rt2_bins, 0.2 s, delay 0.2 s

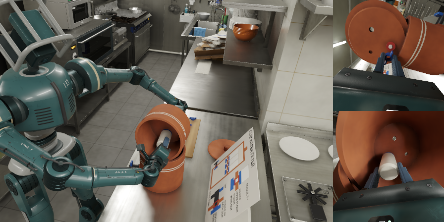R 473 220 218, -31 95 -6, 51 22 83, 49. L 441 374 210, 32 -95 6, -4 -7 -100, 20. Base. Camera 923 -566 919, -42 75 -51, 86 51 4

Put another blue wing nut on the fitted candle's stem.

0 128 128 128 128 128 128 164 123 121 129 128 128 128 255 128 128 128
